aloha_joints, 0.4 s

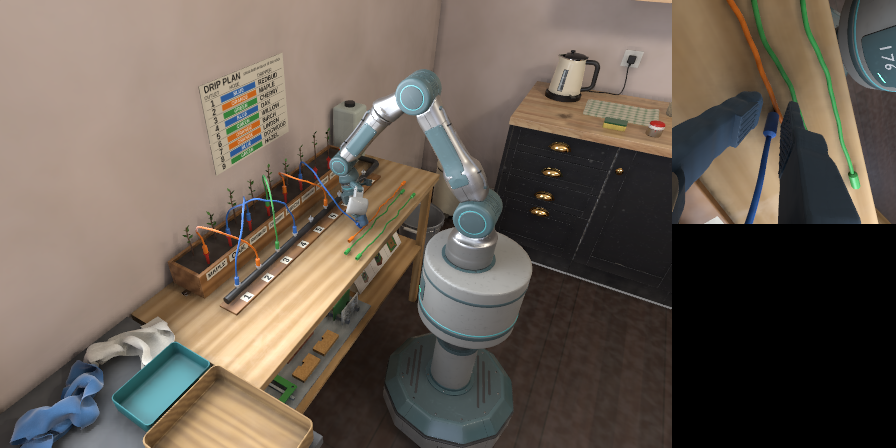R joints 15 29 117 -4 53 -48, 410 -119 32, -32 3 -95, -54 81 21, 23. Torso joints 92. Base. Camera 170 1177 1001, 21 -78 -60, -97 -25 -1
[0.268, 0.499, 2.042, -0.070, 0.917, -0.834, 0.26, 0.092, 0.000, 0.000, 0.000]

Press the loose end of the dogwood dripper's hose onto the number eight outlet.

[0.245, 0.534, 2.022, -0.065, 0.906, -0.825, 0.20, 0.092, 0.000, 0.000, 0.000]
